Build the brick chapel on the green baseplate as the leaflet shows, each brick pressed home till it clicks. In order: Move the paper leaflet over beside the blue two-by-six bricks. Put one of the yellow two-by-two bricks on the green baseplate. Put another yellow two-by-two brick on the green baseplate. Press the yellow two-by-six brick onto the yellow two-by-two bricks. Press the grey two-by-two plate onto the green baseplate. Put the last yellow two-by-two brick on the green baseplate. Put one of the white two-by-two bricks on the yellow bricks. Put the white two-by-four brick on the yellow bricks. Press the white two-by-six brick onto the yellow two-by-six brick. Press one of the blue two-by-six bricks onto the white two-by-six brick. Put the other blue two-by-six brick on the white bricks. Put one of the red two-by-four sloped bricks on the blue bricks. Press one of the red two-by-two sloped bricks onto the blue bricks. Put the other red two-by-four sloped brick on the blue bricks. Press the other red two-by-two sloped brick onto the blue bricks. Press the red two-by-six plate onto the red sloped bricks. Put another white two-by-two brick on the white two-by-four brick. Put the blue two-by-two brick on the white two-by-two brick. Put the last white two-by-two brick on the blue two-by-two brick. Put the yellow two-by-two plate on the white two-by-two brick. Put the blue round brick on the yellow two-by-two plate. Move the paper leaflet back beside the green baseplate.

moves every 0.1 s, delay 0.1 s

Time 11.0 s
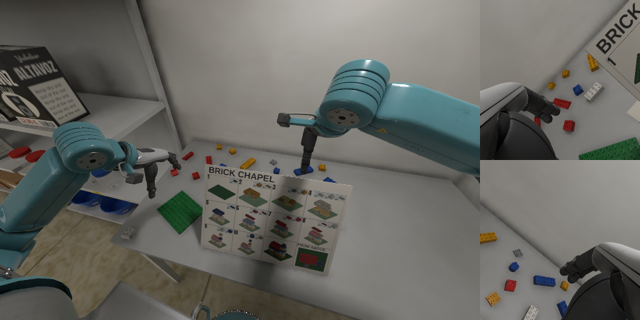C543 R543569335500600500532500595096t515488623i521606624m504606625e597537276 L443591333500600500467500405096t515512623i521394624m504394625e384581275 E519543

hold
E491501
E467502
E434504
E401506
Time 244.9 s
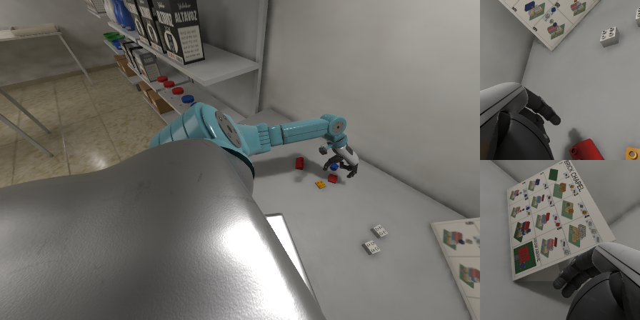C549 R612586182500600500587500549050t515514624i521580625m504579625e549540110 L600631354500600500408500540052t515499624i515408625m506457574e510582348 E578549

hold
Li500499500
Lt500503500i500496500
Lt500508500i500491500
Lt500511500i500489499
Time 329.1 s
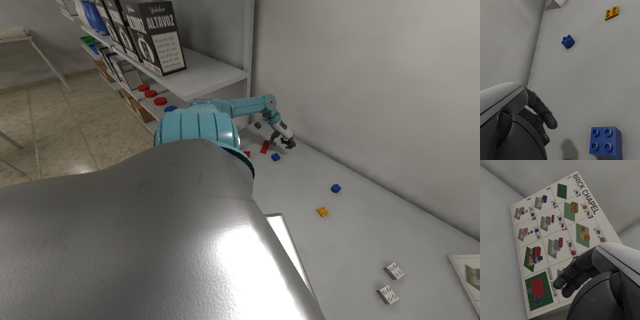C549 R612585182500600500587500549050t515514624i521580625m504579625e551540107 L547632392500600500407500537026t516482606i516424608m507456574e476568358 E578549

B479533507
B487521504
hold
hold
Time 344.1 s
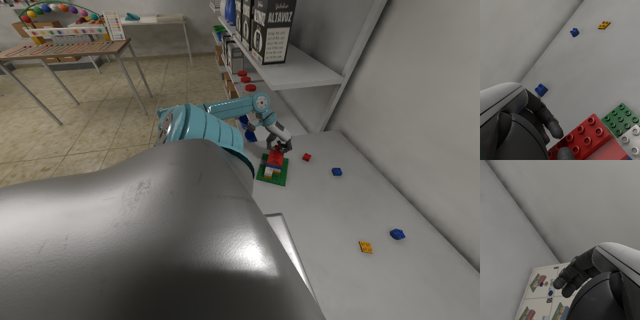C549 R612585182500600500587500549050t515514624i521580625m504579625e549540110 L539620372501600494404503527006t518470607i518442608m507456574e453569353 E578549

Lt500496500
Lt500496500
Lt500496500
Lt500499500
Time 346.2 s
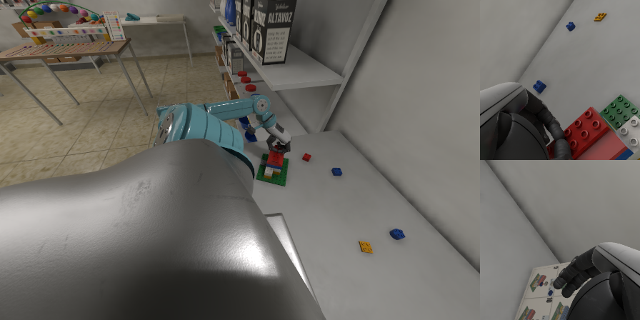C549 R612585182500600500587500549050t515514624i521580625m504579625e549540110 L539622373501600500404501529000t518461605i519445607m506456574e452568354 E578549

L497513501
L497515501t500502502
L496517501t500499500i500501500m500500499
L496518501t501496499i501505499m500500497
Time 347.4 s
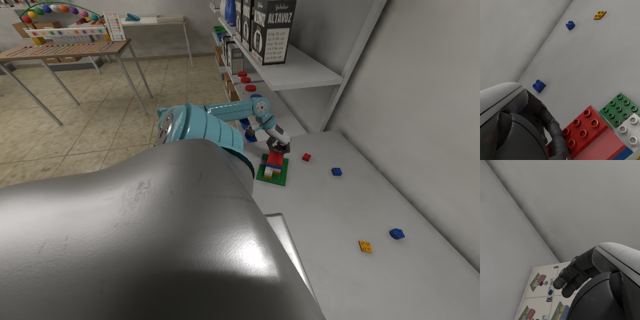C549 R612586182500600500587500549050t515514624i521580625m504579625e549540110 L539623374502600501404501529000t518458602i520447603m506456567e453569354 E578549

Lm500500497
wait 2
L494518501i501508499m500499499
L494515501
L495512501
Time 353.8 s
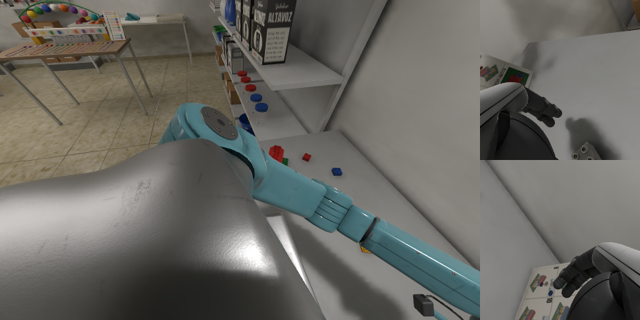C549 R612585182500600500587500549050t515514624i521580625m504579625e549540110 L589627224500600500518500598096t516510624i523399626m506398626e546583295 E578549

hold
hold
Lt500493501i501500500m500503500
Lt500488501i500505500m500509500
Lt500485501i500509500m500512500
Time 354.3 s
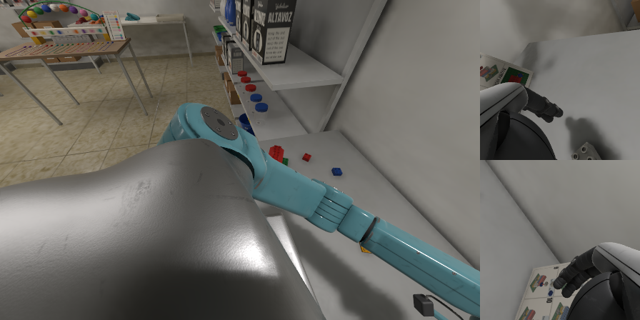C549 R612585182500600500587500549050t515514624i521580625m504579625e549540110 L589627224500600500518500598091t515505624i524402627m506397625e546583295 E578549

Lt500488500i500506499m500512500
Lt500488500m500512500
Lt500494500i500505499m500512500
Lt500493500i500509499m500512500
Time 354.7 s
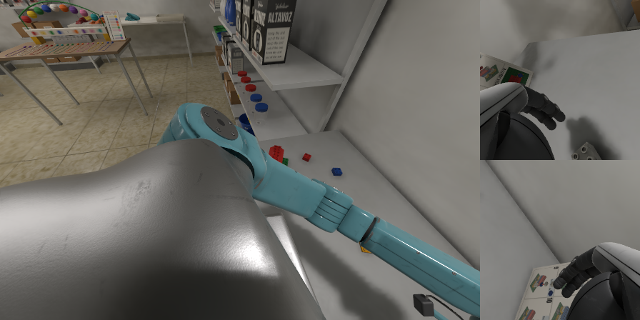C549 R612585182500600500587500549050t515514624i521580625m504579625e549540110 L589627224500600500518500598067t515492624i524408626m506411625e546583295 E578549

Lt500495500i500510500m500505500
Li500504500m501504500
Lt500501500m501500500
Lt500494499i500503499m500505499
Lt500499500i500502500m500501500
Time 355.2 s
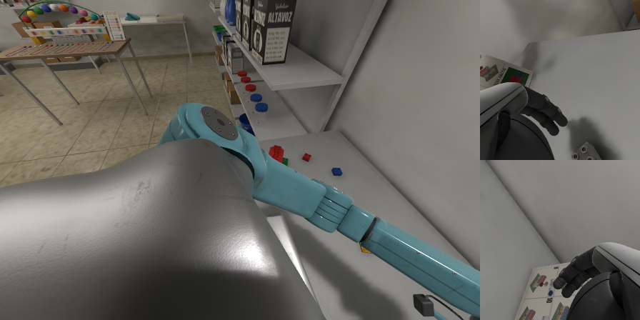C549 R612585182500600500587500549050t515514624i521580625m504579625e549540110 L589627224500600500518500598053t515487624i523417626m507419625e546583295 E578549

Lt500495500i500503500m500503500
Lt500501500m500499500
L500501500m500499500
L501505500
L501511500499500500500e501499501
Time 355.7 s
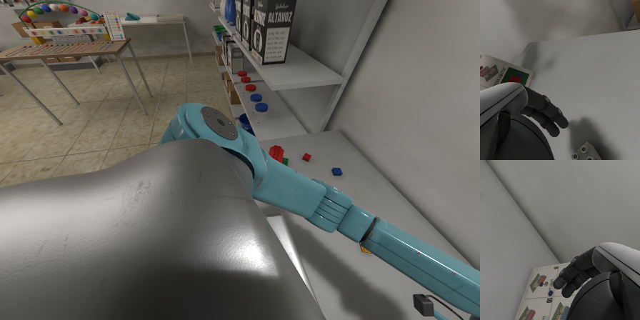C549 R612585182500600500587500549050t515514624i521580625m504579625e549540110 L590627224500600500518500598048t515484624i523421625m507421625e546583295 E578549

L501517499e502498502
L502521500e502498501
L501521500e502498500
L500517500e502497500
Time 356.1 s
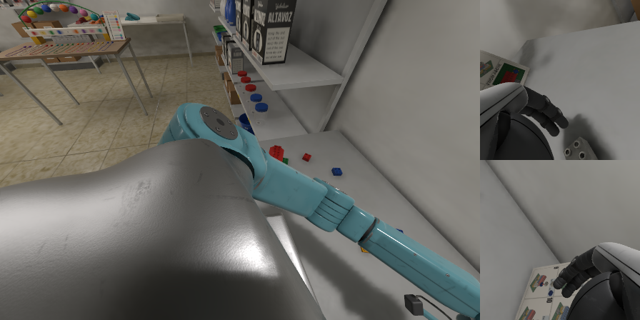C549 R612585182500600500587500549050t515514624i521580625m504579625e549540110 L590634224500600500518500598049t515485624i523421625m507421625e546583295 E578549

L500511500e502496501
L500506501e502497501
Le501499501
hold
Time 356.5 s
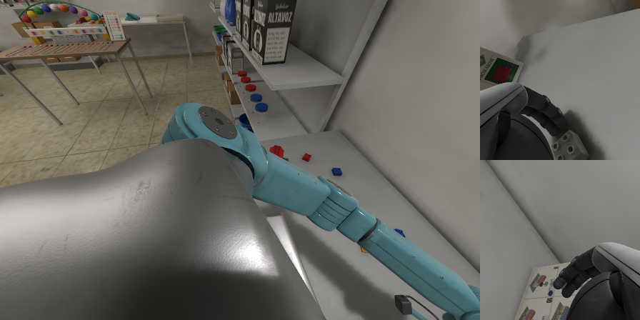C549 R612585182500600500587500549050t515514624i521580625m504579625e549540110 L590639224500600500518500598049t515485624i523421625m507421625e547581295 E578549

hold
hold
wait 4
Le494508495
Le490514491
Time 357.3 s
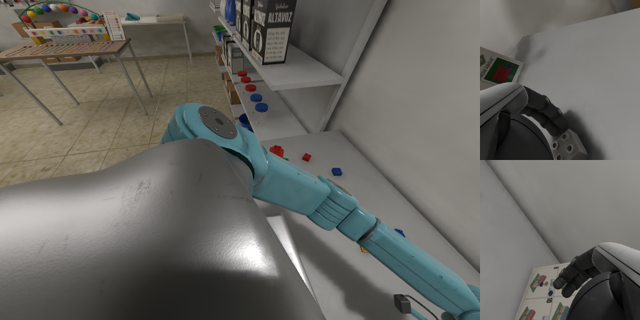C549 R612585182500600500587500549050t515514624i521580625m504579625e549540110 L590639224500600500518500598049t515485624i523421625m507421625e547581295 E578549

Le489514489
L500499499e490512488
Le493509491
hold
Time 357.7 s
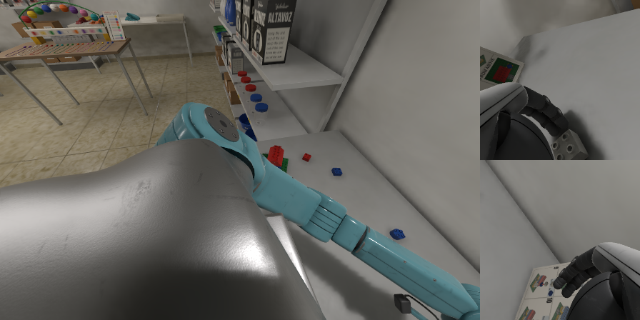C549 R612585182500600500587500549050t515514624i521580625m504579625e549539110 L590639224500600499518501598049t515485624i523421625m507421625e543587291 E578549

hold
L500500500
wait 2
Lt500494500i500506500m500506500
Lt500488500i500512500m500511500
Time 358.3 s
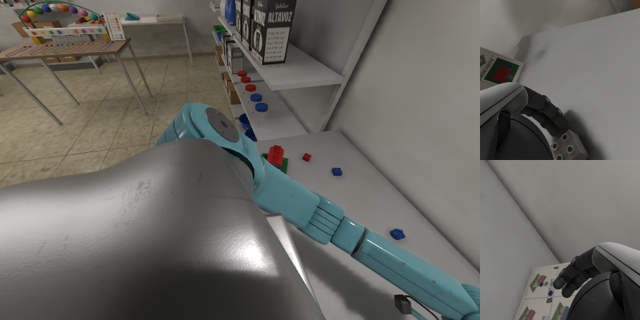C549 R612585182500600500587500549050t515514624i521580625m504579625e549540110 L590639224500600500518500598049t515485624i523421625m507421625e542588290 E578549

Li500512500m500512500
Lt500490500m500510500
Lt500501500m500505500
Lt500494499i500504499m500502499
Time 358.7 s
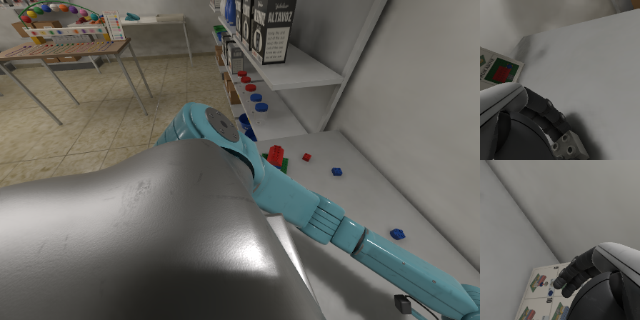C549 R612585182500600500587500549050t515514624i521580625m504579625e549540110 L590639224500600500518500598028t515476625i524432626m507432626e542588290 E578549

Lt502480494i499510497m499508496
Lt503467488i498516495m499513494
L500496500t504466486i498517494m499515493
L500489500t504466487i498519494m499517494e505494506
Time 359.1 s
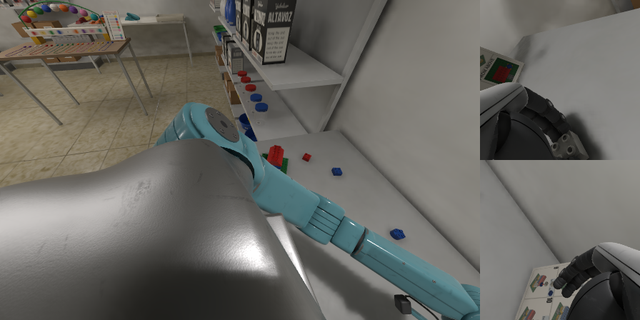C549 R612585182500600500587500549050t515514624i521580625m504579625e549539110 L590639224500600500518500598026t515474624i524433625m506433625e542588290 E578549

L500479501e506493509
L499469503e505494509
L496460507500498500500t503468487i497517494m500515493
L494454514500496500500t503471490i497515495m500513494
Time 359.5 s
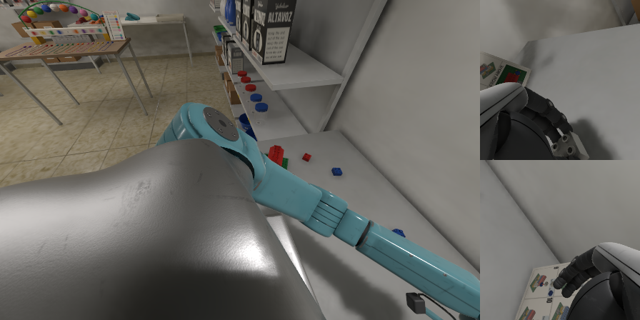C549 R612585182500600500587500549050t515514624i521580625m504579625e549540110 L589626225501600500517500599025t515474624i524434625m506434625e544585295 E578549

L489457525500492501500t502474491i498514496m500512495
L484467536500489501500t502476492i499513496m499511496
L479480544500486501500t502477493i499512496m499510496
L477490548500485501500t502478493
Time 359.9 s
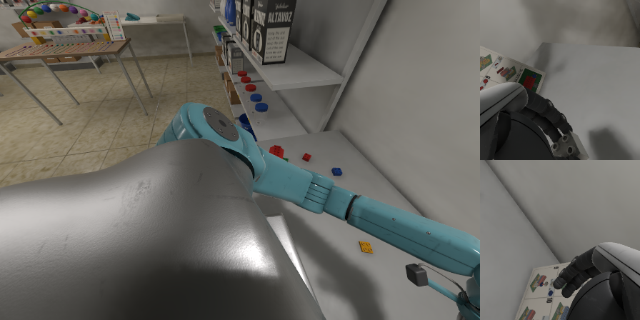C549 R612585182500600500587500549050t515514624i521580625m504579625e549540110 L584612237501600499505501600026t515474624i524434625m506433625e542586306 E578549

L477497550500484501500t502479494i498511497
L477500550500484501500i498512497
L477501550500484501500t503475491i498513496m500512495
L476500550500484501500t503472490i498514495
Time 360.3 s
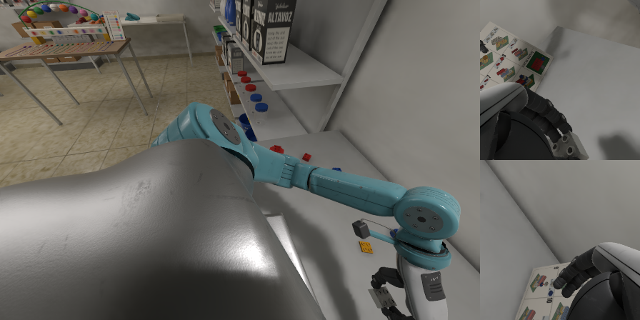C549 R612585182500600500587500549050t515514624i521580625m504579625e549540109 L574610257501600499481501598026t515475624i524434625m506434625e528591325 E578549

L476500550500484501500i498515495m500513495
L477500550500484501500t503470489i498516495m499514494
L477500550500485501500t503469488i498517495e449489534
L477500550500485500500
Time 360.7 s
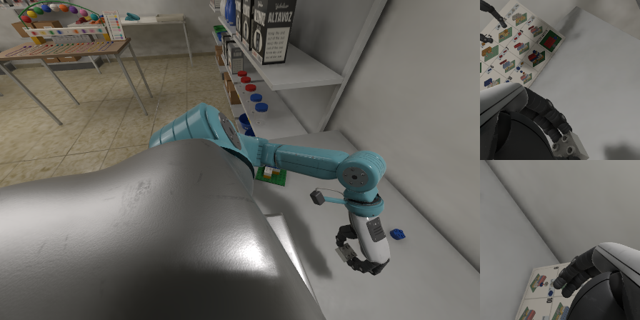C549 R612585182500600500587500549050t515514624i521580625m504579625e549540109 L564610279501600499459501591025t515474624i524434625m507434625e509589342 E578549

L477500550500484500500t503470489i498516495
L477500550500484501500t503471490
L478500547500485501500t503473491i498515495m499513495
L481500543501487501500t502474491i498514495m499512495e453459519
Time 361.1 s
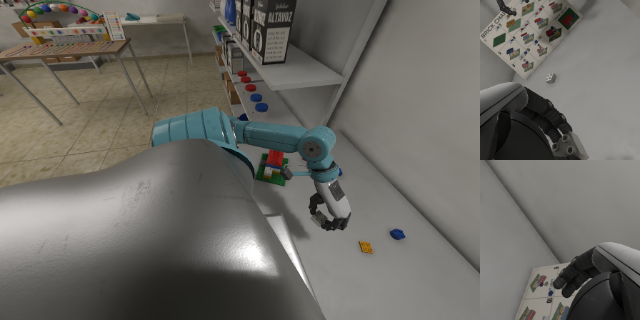C549 R612585182500600500587500549050t515514624i521580625m504579625e549540109 L554610300500600499439501579025t515474624i524434626m506434625e485579356 E578549

L482499539501488500500t502476493i498513496m500511496e457475505
L482499540500487500500t502477493e455502488
L480500544500486501500e455517477
L478501548500485501500m499510496
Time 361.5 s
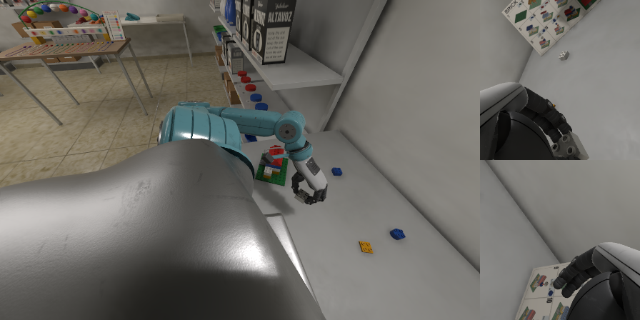C549 R612585182500600500587500549050t515514624i521580625m504579625e549539110 L547609317501600499425502566026t515475624i523434625m507434625e465568358 E578549

L476501550501484501500t502474491m499511495
L475501550501483501500t503472490i499515495m499512495
L476502550500484501500t503471490m499513495
L477506550500484501500t503470489i498516495m499514495
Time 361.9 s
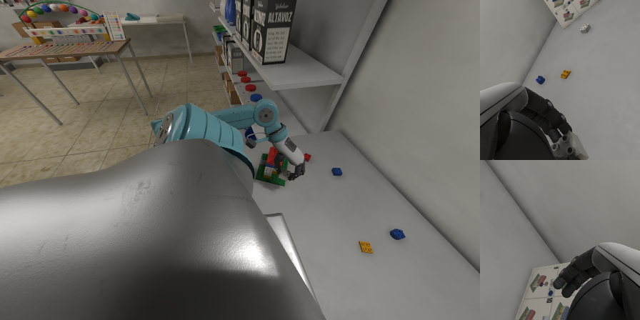C549 R612585182500600500587500549050t515514624i521580625m504579625e549540110 L537609338501600499412502547025t515474624i524434625m507434625e448574347 E578549

L477512548500484501500
L483521534500489501500
L491529517501494501500
L497527505t503472490i499515495m500513495
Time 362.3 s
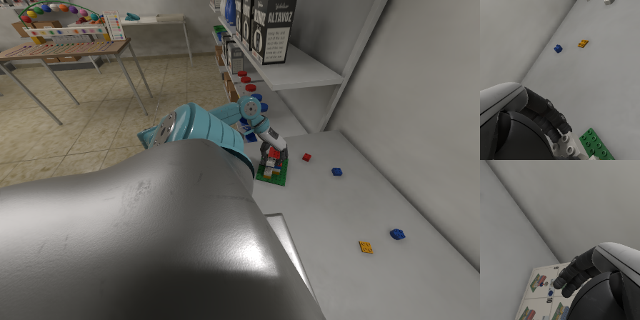C549 R612585182500600500587500549050t515514624i521580625m504579625e549540110 L529615355501600499405501530025t515474624i523434625m506434625e442577340 E578549

L499519501
L500509500t502474491i498514496m499512495
hold
Lt502475492i498513496
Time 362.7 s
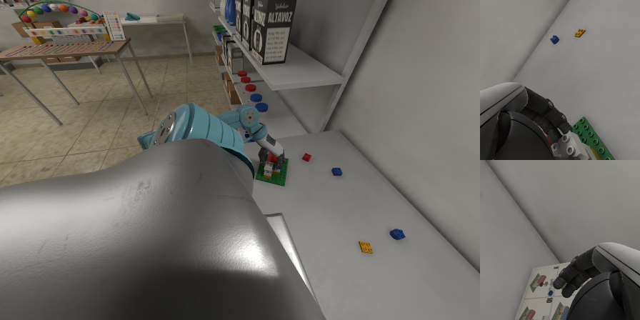C549 R612585182500600500587500549050t515514624i521580625m504579625e549540110 L528622356500600500404500529026t515474624i524434625m506433625e441579338 E578549

hold
Lm500511496
L501502501
L503503501
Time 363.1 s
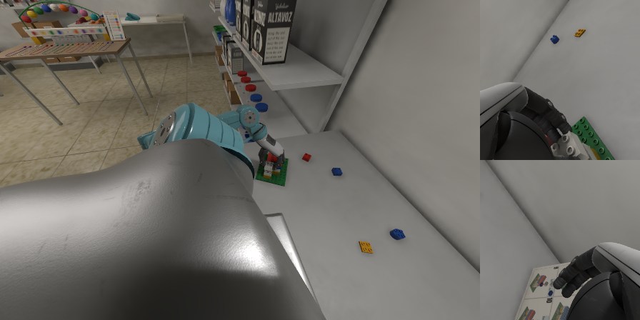C549 R612585182500600500587500549050t515514624i521580625m504579625e549540110 L528622356500600500404500529026t515474624i524434625m506433625e441579338 E578549

L503505501
L501507501
L500508501
L500509501
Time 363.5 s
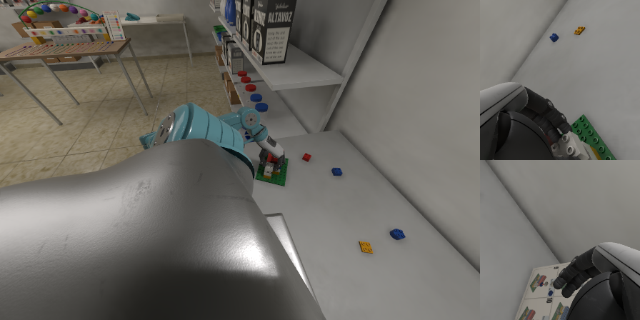C549 R612585182500600500587500549050t515514624i521580625m504579625e549540110 L529624357500600500404500529026t515474624i524434625m506433625e442580338 E578549

L500507501
hold
L501501501t502476492
hold
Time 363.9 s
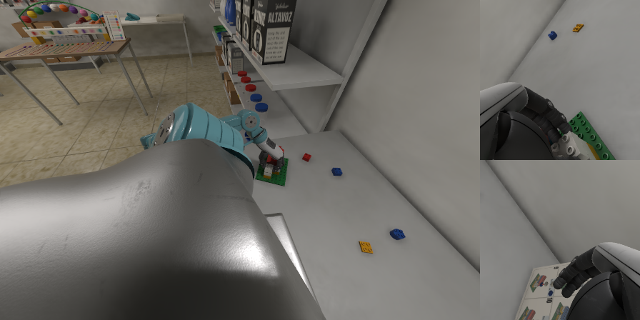C549 R612585182500600500587500549050t515514624i521580625m504579625e549540110 L529626357500600500404500529026t515474624i524434625m506433625e442580338 E578549

L500501501
L499501500t502474491i498514496m499512495
hold
L499501499
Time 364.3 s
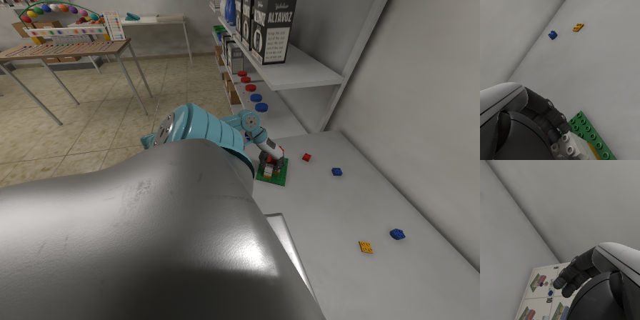C549 R612585182500600500587500549050t515514624i521580625m504579625e549540110 L529627357500600500404500529026t515474624i524434625m506433625e442580338 E578549

L500501499t503473491
L501501499
hold
L501501500
hold
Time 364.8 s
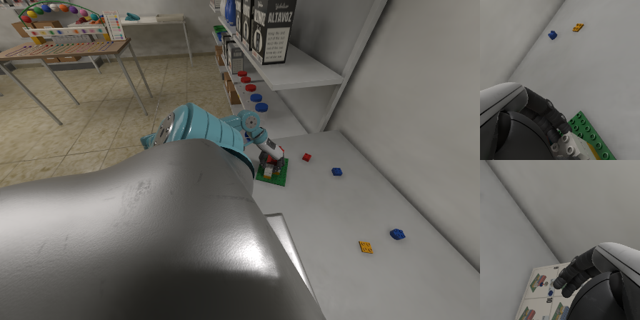C549 R612585182500600500587500549050t515514624i521580625m504579625e549540110 L529627357500600500404500529025t515474624i523434625m506434625e443581338 E578549

L500501501
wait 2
L500503500
L500505500t503467487i498518494m500515494
L499506501t503466486m500516493
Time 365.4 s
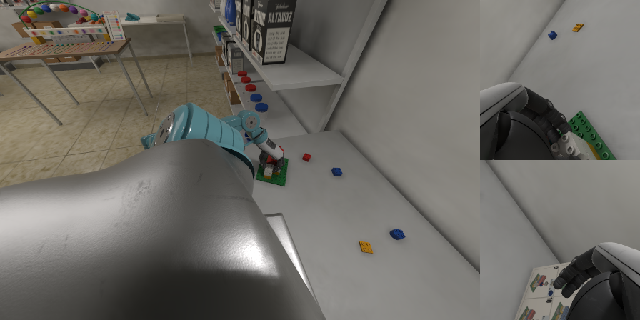C549 R612585182500600500587500549050t515514624i521580625m504579625e549540110 L529627357500600500404500529025t516474624i524434625m506434625e443581338 E578549

L499508501
L499509501i497519493
L499509501
hold
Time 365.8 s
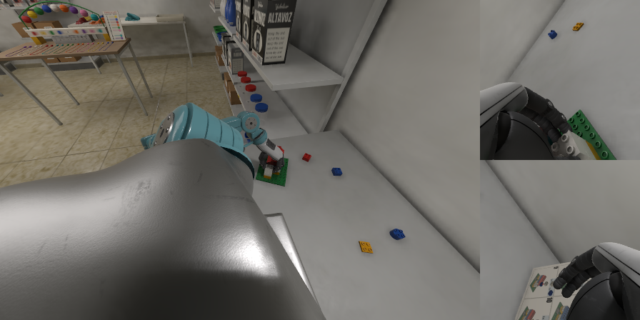C549 R612585182500600500587500549050t515514624i521580625m504579625e549540110 L530628357501600500404501529025t516474624i523434625m507434625e443581338 E578549

hold
L499506501
L499504501
L499503500
L499502500
hold
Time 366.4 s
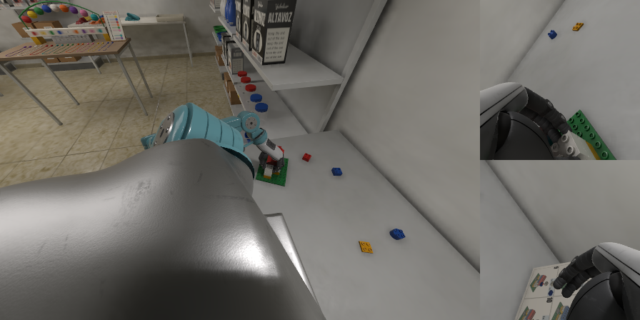C549 R612585182500600500587500549050t515514624i521580625m504579625e549540110 L529628357500600500404501529025t515474624i523434625m507434624e443581337 E578549

L500502500
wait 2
L499501500t501482495i499509497m499508497
Lt499500500i500501500m500501500
Lt500501500i500499500m500499500
Lt500502500i500499500m500499500
Lt500501500i500498500m500498500
Lt500502500i500498500m500498500
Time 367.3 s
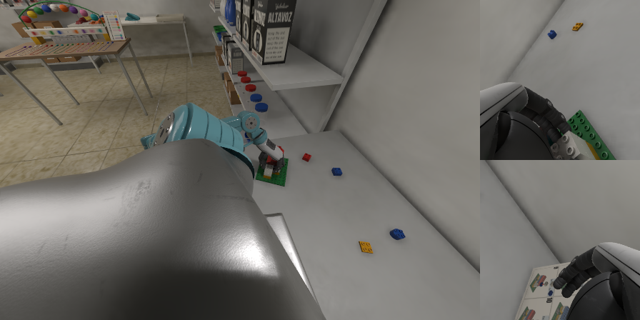C549 R612585182500600500587500549050t515514624i521580625m504579625e549540110 L529628357500600500404500529029t515477624i523432625m507432625e442581337 E578549

Lt500508500i500491500m500491500
Lt500506500
Li500495500m500495500
Lm500499500
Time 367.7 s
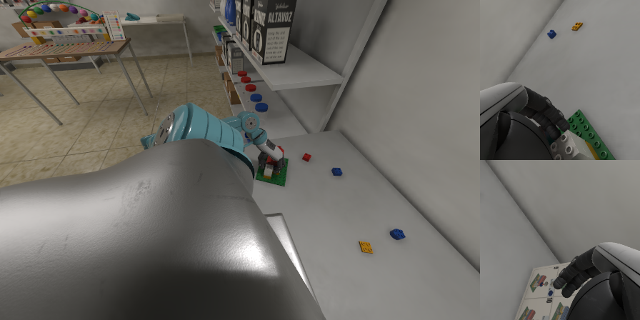C549 R612585182500600500587500549050t515514624i521580625m504579625e549540110 L529628357500600500404500529042t515482624i523425625m507425625e442581337 E578549

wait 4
L500497500
L500492500
L501483501
L503474501
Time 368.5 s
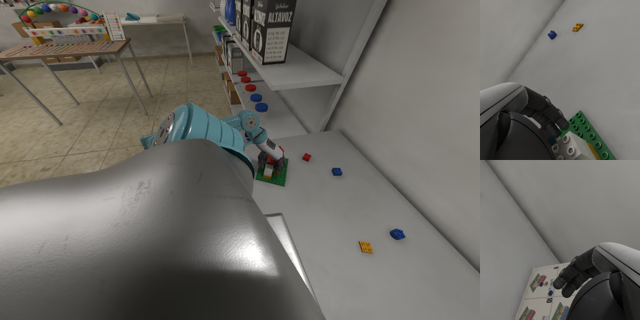C549 R612585182500600500587500549050t515514624i521580625m504579625e549540110 L529626357500600500404500529045t515484624i523424625m507424625e442580338 E578549

L508466501499499500500
L517460501499498500500
L528462502500498500500
L538470503500497500500t500499500
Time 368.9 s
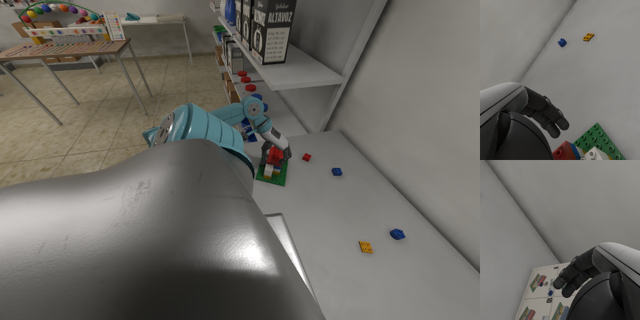C549 R612585182500600500587500549050t515514624i521580625m504579625e549540110 L533613357501600499404501528045t515484624i523424625m507424625e445577343 E578549

L545480503500496500500
L550488503500495500500
L551494503500496500500e539466531
L549498503500496500500e539458528
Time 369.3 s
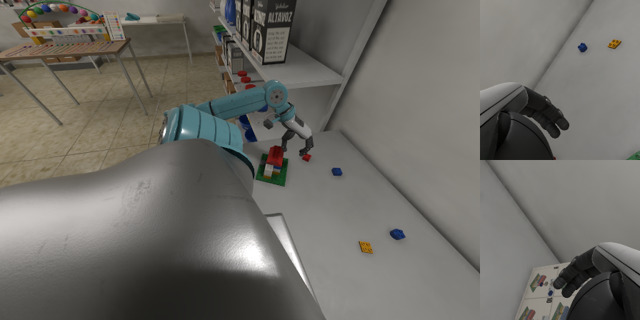C549 R612585182500600500587500549050t515514624i521580625m504579625e549540110 L551603358500600499403500523044t515483624i523424625m507424625e459569356 E578549

L544501502500496499500e536451523
L532501503500497499500e528464514
L523500504500497499500e521492505
L522500502e519521498
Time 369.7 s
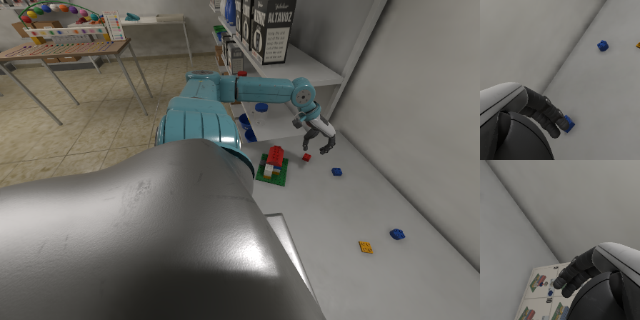C549 R612585182500600500587500549050t515514624i521580625m504579625e549540110 L570603360499600499401499517044t515483624i523424625m507424625e476551367 E578549

L523501501500498499500e521533494
L527502501501498499500e528535491
L538503502501497499500
L548506502500496500500
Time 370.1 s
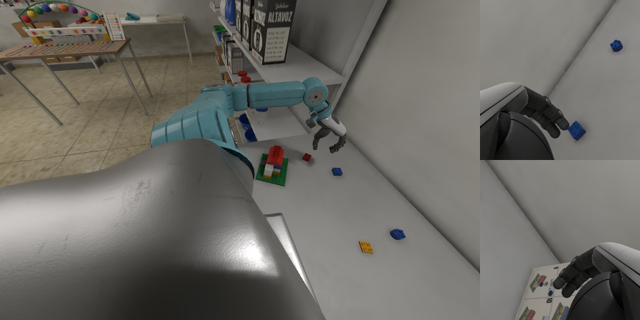C549 R612585182500600500587500549050t515514624i521580625m504579625e549539110 L579603361500600499401500514044t515483624i523424625m507424625e484561364 E578549

L551512502500496500500
L546521502501496500500
L538531502501497500500
L528537502501497499500
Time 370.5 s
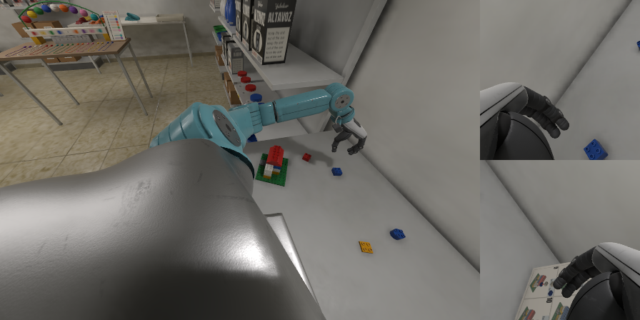C549 R612585182500600500587500549050t515514624i521580625m504579625e549540110 L601609362499600499400499508044t515483624i523424625m507424625e509573355 E578549

L517539501
L508534501
L502526501
L500516500
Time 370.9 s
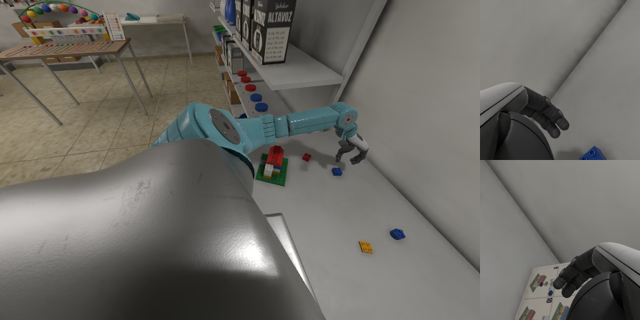C549 R612585182500600500587500549050t515514624i521580625m504579625e549539110 L607623362500600499400500506044t515483624i523424625m507424625e514577351 E578549

L500508501
L500502500
hold
hold
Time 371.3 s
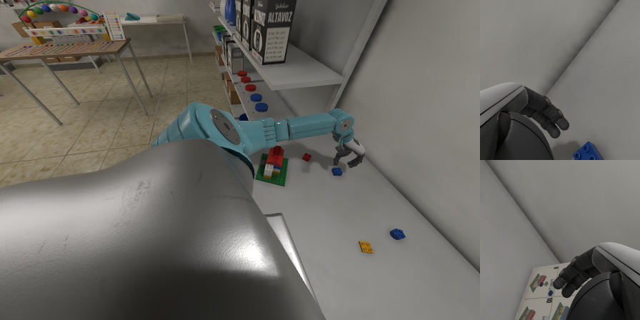C549 R612585182500600500587500549050t515514624i521580625m504579625e549540110 L608627362500600499400500506044t515483624i523424625m507424625e514578350 E578549

L499505500t500503500i501497500m500497500
L499510500
L500517499
L500521499i500499500
